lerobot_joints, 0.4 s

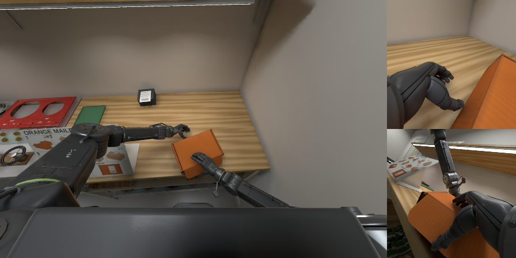R joints -4 36 -52 97 22 12 7, 345 -20 922, 35 58 -74, 58 48 66, 81, tips 16 -15 101, 17 92 102, 3 93 104, -10 94 100, -24 91 83. L joints 60 26 -111 65 19 3 115, 541 37 910, -16 -65 -74, -99 14 9, 52, tips 12 -7 104, 18 -72 105, 3 -71 105, -10 -73 102, -23 -74 91. Torso joints 932. Base. Head 0 56. Camera 123 0 1590, 56 0 -83, 0 -100 0
{"right_j1.pos": -4.3, "right_j2.pos": 35.5, "right_j3.pos": -52.4, "right_j4.pos": 97.1, "right_j5.pos": 21.7, "right_j6.pos": 12.5, "right_j7.pos": 7.2, "right_grip.pos": 100, "right_thumb_x.pos": 16.4, "right_thumb_y.pos": -14.9, "right_thumb_z.pos": 101.4, "right_index_x.pos": 17.3, "right_index_y.pos": 92.3, "right_index_z.pos": 102.5, "right_middle_x.pos": 3.5, "right_middle_y.pos": 93.5, "right_middle_z.pos": 103.6, "right_ring_x.pos": -10.4, "right_ring_y.pos": 94.1, "right_ring_z.pos": 100.1, "right_little_x.pos": -23.6, "right_little_y.pos": 90.6, "right_little_z.pos": 83.3, "left_j1.pos": 60.0, "left_j2.pos": 25.9, "left_j3.pos": -111.4, "left_j4.pos": 64.9, "left_j5.pos": 19.3, "left_j6.pos": 2.6, "left_j7.pos": 115.1, "left_grip.pos": 64, "left_thumb_x.pos": 12.4, "left_thumb_y.pos": -7.3, "left_thumb_z.pos": 104.3, "left_index_x.pos": 17.7, "left_index_y.pos": -71.7, "left_index_z.pos": 105.3, "left_middle_x.pos": 3.2, "left_middle_y.pos": -71.4, "left_middle_z.pos": 104.8, "left_ring_x.pos": -10.4, "left_ring_y.pos": -72.6, "left_ring_z.pos": 102.1, "left_little_x.pos": -22.8, "left_little_y.pos": -73.7, "left_little_z.pos": 91.3, "t1.pos": 932.1, "forward.pos": 0.0, "left.pos": 0.0, "turn_left.pos": 0.0, "pan.pos": 0.1, "tilt.pos": 56.0}

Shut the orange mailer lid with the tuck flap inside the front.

{"right_j1.pos": -2.0, "right_j2.pos": 34.1, "right_j3.pos": -54.5, "right_j4.pos": 91.2, "right_j5.pos": 20.7, "right_j6.pos": 22.8, "right_j7.pos": 7.7, "right_grip.pos": 100, "right_thumb_x.pos": 10.3, "right_thumb_y.pos": -10.6, "right_thumb_z.pos": 101.9, "right_index_x.pos": 17.2, "right_index_y.pos": 92.3, "right_index_z.pos": 102.4, "right_middle_x.pos": 3.1, "right_middle_y.pos": 91.9, "right_middle_z.pos": 104.1, "right_ring_x.pos": -10.6, "right_ring_y.pos": 92.8, "right_ring_z.pos": 100.5, "right_little_x.pos": -23.6, "right_little_y.pos": 90.6, "right_little_z.pos": 83.3, "left_j1.pos": 60.2, "left_j2.pos": 25.8, "left_j3.pos": -111.7, "left_j4.pos": 64.6, "left_j5.pos": 19.4, "left_j6.pos": 2.8, "left_j7.pos": 115.2, "left_grip.pos": 64, "left_thumb_x.pos": 12.1, "left_thumb_y.pos": -6.8, "left_thumb_z.pos": 103.8, "left_index_x.pos": 17.8, "left_index_y.pos": -72.2, "left_index_z.pos": 105.0, "left_middle_x.pos": 3.2, "left_middle_y.pos": -71.8, "left_middle_z.pos": 104.6, "left_ring_x.pos": -10.4, "left_ring_y.pos": -72.6, "left_ring_z.pos": 102.1, "left_little_x.pos": -22.8, "left_little_y.pos": -74.1, "left_little_z.pos": 91.5, "t1.pos": 931.9, "forward.pos": 0.0, "left.pos": 0.1, "turn_left.pos": 0.0, "pan.pos": 0.1, "tilt.pos": 56.0}
